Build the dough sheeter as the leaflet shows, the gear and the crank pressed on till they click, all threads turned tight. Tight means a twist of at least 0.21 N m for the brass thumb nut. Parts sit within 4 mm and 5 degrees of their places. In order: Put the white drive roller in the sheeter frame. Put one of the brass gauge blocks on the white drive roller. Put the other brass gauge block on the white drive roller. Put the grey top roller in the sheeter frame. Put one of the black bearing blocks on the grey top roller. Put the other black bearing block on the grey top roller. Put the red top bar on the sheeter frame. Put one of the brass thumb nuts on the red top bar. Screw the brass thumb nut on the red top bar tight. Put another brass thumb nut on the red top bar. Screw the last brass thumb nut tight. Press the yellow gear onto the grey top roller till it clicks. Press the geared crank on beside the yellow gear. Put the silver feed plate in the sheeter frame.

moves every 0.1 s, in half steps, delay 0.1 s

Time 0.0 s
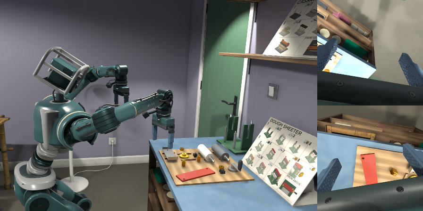C513 R510606525499600501443499582110e459564472 L453587609501600500442500582110e398546659

hold
R500492500 L500486500
R500478500 L500466500
R491456508500506500500 L500452500
R478436521500512500500 L500448500
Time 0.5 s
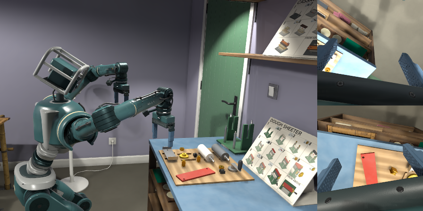C513 R510601526499600501444499583110e458561473 L453581609501600500442500582110e398545657

R462424537500522500500 L500460500
R447422551500530500500
R442426557499534498500
R445432555500532500500
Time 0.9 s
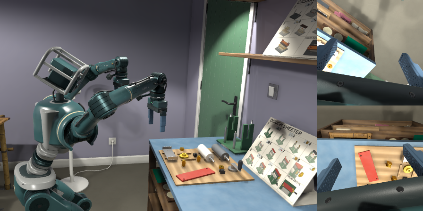C513 R500585535500600500461500592110e453549480 L453576609501600500442500582110e397543655

R456448543500526500500
R471466528500518500500
R485482514
hold
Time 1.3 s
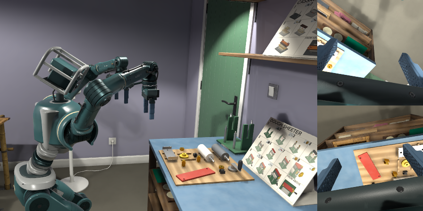C513 R493577542500600499474501597110e449542484 L453576609501600500442500582110e397543655

R500500500501500502500
hold
R500500500
R500496500 L500494500
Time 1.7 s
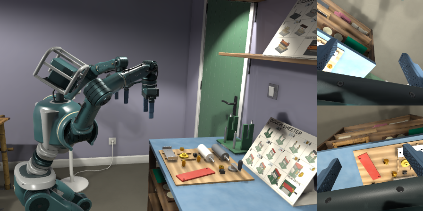C513 R493577542500600500474500597110e449542484 L453576609501600500442500582110e397543655

R500484500e497482499 L500484500e497482499
R500470500e497466499 L500470500e497464499
R500454500e497456499 L500456500e499454498
R500446500e497454502 L500446500e500454496
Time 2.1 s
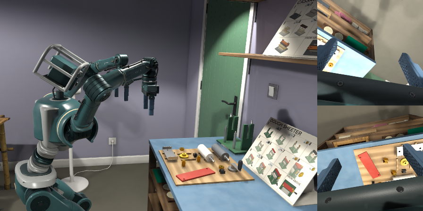C513 R493571542500600500474500597110e449536485 L453570609501600500442500582110e397537655

R500450500e498454501 L500450500e501456497
R500454500e500456500 L500454500e500456500
R500456500e499456498 L500456500e500456500
R500458500e499456498 L500458500e500456500
